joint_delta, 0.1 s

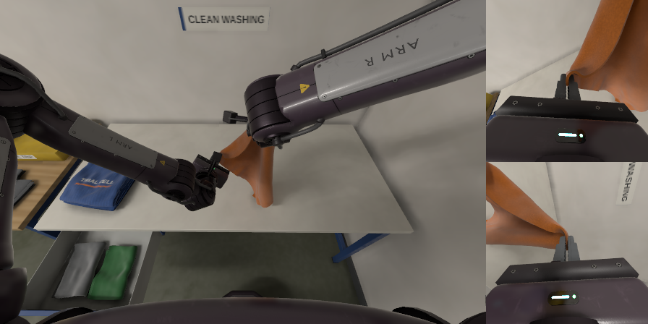R joints 137 11 -127 116 -62 -28 105, 580 -66 1317, 86 -6 -51, 51 -5 86, 4. L joints 110 22 -145 118 -13 -70 122, 562 93 1157, 93 -8 -36, -25 -85 -45, 3. Torso joints 937. Base. Head 0 50. Camera 135 -1 1644, 64 0 -77, 0 -100 0

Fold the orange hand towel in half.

R505524490525526478479496 L499572486523662532266497 T499 B500500500
